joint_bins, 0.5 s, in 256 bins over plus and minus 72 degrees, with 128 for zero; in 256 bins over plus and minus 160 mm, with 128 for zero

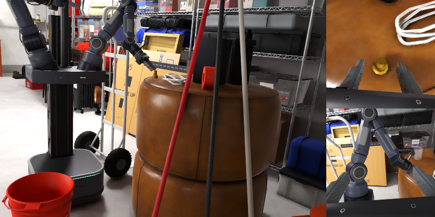R joints 20 14 26 94 54 98 78, 353 -70 1305, -37 92 -13, 93 37 -3, 110. L joints 54 16 35 134 50 -45 130, 416 429 988, 56 52 -65, 68 -73 0, 56. Torso joints 553. Camera 1950 -503 1163, -81 54 -23, 54 84 8

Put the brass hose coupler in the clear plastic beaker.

128 128 128 128 128 128 128 255 129 134 126 124 123 127 128 129 128
